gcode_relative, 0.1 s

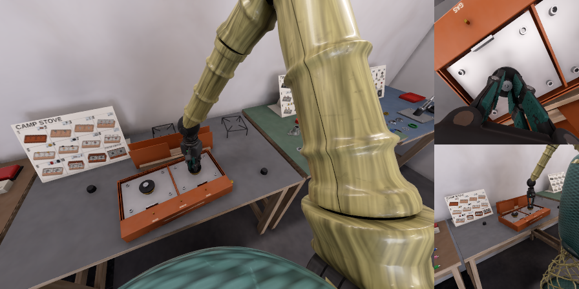R 640 -74 100, 1 1 -100, 62 78 1, 18. Base. Head -18 43. Camera 129 -26 692, 70 -23 -68, -31 -95 0

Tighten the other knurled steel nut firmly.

G91 G1 X0.0 Y0.0 Z0.0 A0.0 B0.0 C0.0 S9.4
